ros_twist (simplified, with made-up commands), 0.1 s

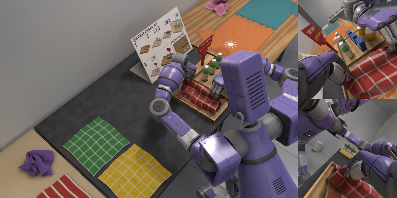R 428 -113 79, -16 44 -88, -30 83 47, 0, tips 17 50 123, 21 65 124, 4 55 126, -13 56 122. L 595 -46 88, -3 10 -99, -34 94 10, 0, tips 16 -43 122, 20 -57 125, 4 -55 124, -12 -52 122. Base. Camera -282 653 1256, 57 -29 -77, -48 -88 -3

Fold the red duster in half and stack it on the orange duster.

right_twist: {linear: {x: 0.014, y: -0.023, z: -0.027}, angular: {x: 0.00, y: 0.00, z: 0.00}}
right_gripper: {position: 0.000}
right_thumb: {thumb_x: 0.000, thumb_y: 0.000, thumb_z: 0.000}
right_index: {index_x: 0.000, index_y: 0.000, index_z: 0.000}
right_middle: {middle_x: 0.000, middle_y: 0.000, middle_z: 0.000}
right_ring: {ring_x: 0.000, ring_y: 0.000, ring_z: 0.000}
left_twist: {linear: {x: 0.011, y: -0.034, z: -0.033}, angular: {x: 0.00, y: 0.00, z: 0.00}}
left_gripper: {position: 0.000}
left_thumb: {thumb_x: 0.000, thumb_y: 0.000, thumb_z: 0.000}
left_index: {index_x: 0.000, index_y: 0.000, index_z: 0.000}
left_middle: {middle_x: 0.000, middle_y: 0.000, middle_z: 0.000}
left_ring: {ring_x: 0.000, ring_y: 0.000, ring_z: 0.000}
cmd_vel: {linear: {x: 0.000, y: 0.000}, angular: {z: 0.00}}
